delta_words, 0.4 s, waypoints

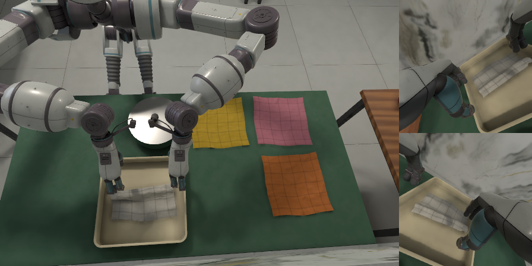R -247 910 250, 1 100 0, 6 0 -100, 68, tips 21 14 153, 30 102 155, 6 102 155. L -35 909 263, 0 100 0, -6 0 100, 68, tips 21 -14 153, 30 -102 155, 5 -102 154. Base. Camera 1850, 5 90 42, 100 -5 0

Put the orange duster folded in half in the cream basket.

R right 0 open 1t500500500i500500500m500501500 L right 0 open 1t500500500i500500500m500500500 B501540500
